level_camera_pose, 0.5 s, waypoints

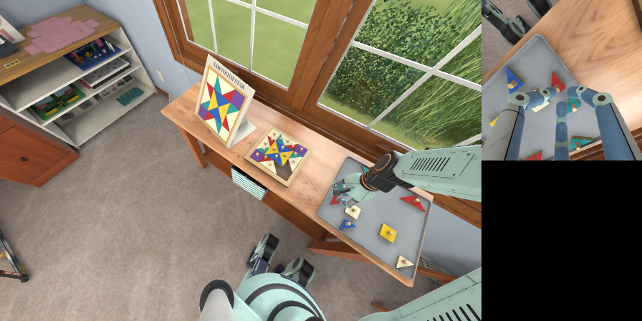R 391 619 155, 0 100 -1, 25 1 97, 20, tips 0 -18 147, 16 9 147, -16 9 146. Base. Camera 689, 0 90 44, 100 0 0
R598655289500600499525501597020t500500500i500500500m500500500 B500500500

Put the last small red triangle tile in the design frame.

R600659287500600499526501597020t500502500
